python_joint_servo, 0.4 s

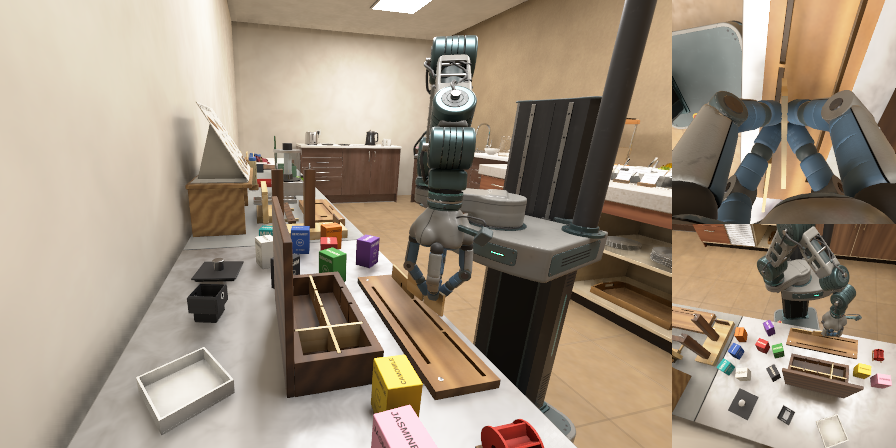R joints 57 -101 26 108 0 45 99, 420 129 88, 0 1 -100, 59 -81 -1, 7, tips 0 -12 157, 14 0 157, 0 13 157, -13 0 157. Torso joints 574. Camera 870 507 376, -49 -82 -28, -86 51 2
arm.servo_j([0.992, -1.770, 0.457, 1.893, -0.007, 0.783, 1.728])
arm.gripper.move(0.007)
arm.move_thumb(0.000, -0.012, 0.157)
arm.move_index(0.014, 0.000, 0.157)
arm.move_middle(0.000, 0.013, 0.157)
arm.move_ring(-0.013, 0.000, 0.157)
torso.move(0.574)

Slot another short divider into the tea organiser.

arm.servo_j([0.965, -1.656, 0.433, 1.825, -0.014, 0.877, 1.322])
arm.gripper.move(0.000)
arm.move_thumb(0.000, -0.002, 0.151)
arm.move_index(-0.003, 0.000, 0.148)
arm.move_middle(0.000, -0.002, 0.148)
arm.move_ring(0.002, 0.000, 0.148)
